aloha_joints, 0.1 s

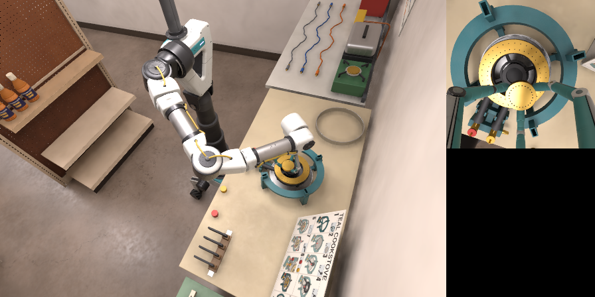R joints 70 31 -85 86 -107 84 -35, 519 -71 155, -1 0 -100, 0 -100 0, 49, tips 0 -30 198, 26 16 198, -27 16 199. Torso joints 524. Base. Camera 724 -667 1222, -41 41 -82, 83 54 -14
[1.220, 0.549, -1.484, 1.508, -1.865, 1.462, -0.608, 0.28, 0.000, -0.030, 0.198, 0.026, 0.016, 0.198, -0.027, 0.016, 0.199, 0.524, 0.000, 0.000, 0.000]

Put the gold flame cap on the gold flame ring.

[1.196, 0.478, -1.495, 1.427, -1.892, 1.427, -0.612, 0.20, 0.000, -0.001, 0.189, -0.011, -0.006, 0.183, 0.011, -0.009, 0.183, 0.524, 0.000, 0.000, 0.000]
